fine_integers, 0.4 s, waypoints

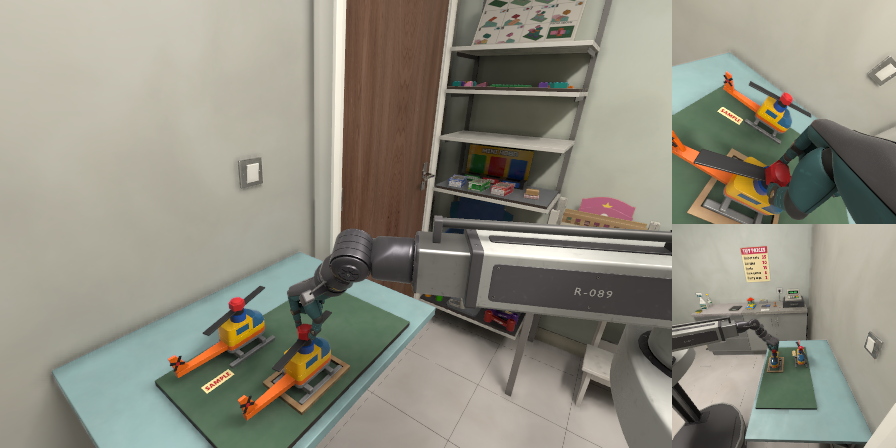R 673 125 150, -1 2 -100, 95 -31 -1, 9, tips 15 25 122, 15 66 123, 7 32 72, -8 28 66, -17 31 57. Base. Camera 351 610 613, 43 -82 -37, -88 -47 2
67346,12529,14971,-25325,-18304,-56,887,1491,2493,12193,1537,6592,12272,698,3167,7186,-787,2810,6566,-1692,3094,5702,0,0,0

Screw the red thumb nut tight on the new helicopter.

67410,12592,14981,-30640,-7082,57,0,1592,3643,11871,1716,5514,12044,694,3212,7072,-788,2906,6275,-1645,3090,5772,9,1,2
